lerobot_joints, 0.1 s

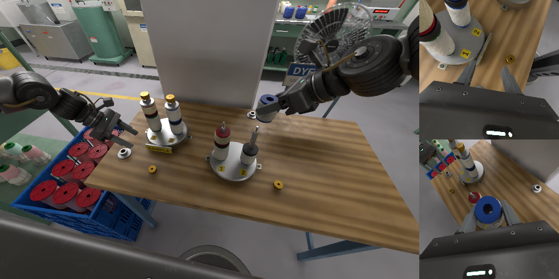R joints 124 38 -107 124 -39 1 -55, 510 -73 293, 36 61 -71, 86 -51 0, 51. L joints 111 75 -121 108 -48 29 -128, 465 381 108, 14 -62 -77, -98 -22 0, 56. Torso joints 667. Base. Head 11 49. Camera 127 15 560, 65 12 -75, 19 -98 0
{"right_j1.pos": 124.1, "right_j2.pos": 37.9, "right_j3.pos": -106.9, "right_j4.pos": 124.0, "right_j5.pos": -39.2, "right_j6.pos": 1.2, "right_j7.pos": -55.5, "right_grip.pos": 47, "left_j1.pos": 111.3, "left_j2.pos": 75.0, "left_j3.pos": -121.2, "left_j4.pos": 107.7, "left_j5.pos": -48.1, "left_j6.pos": 29.1, "left_j7.pos": -127.6, "left_grip.pos": 51, "t1.pos": 666.5, "forward.pos": 0.0, "left.pos": 0.0, "turn_left.pos": 0.0, "pan.pos": 10.8, "tilt.pos": 48.7}

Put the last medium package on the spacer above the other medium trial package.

{"right_j1.pos": 123.2, "right_j2.pos": 36.7, "right_j3.pos": -106.7, "right_j4.pos": 125.6, "right_j5.pos": -39.0, "right_j6.pos": -1.3, "right_j7.pos": -54.0, "right_grip.pos": 44, "left_j1.pos": 110.6, "left_j2.pos": 77.8, "left_j3.pos": -122.2, "left_j4.pos": 102.3, "left_j5.pos": -51.1, "left_j6.pos": 31.1, "left_j7.pos": -134.7, "left_grip.pos": 51, "t1.pos": 666.0, "forward.pos": 0.0, "left.pos": 0.0, "turn_left.pos": 0.0, "pan.pos": 10.7, "tilt.pos": 48.8}
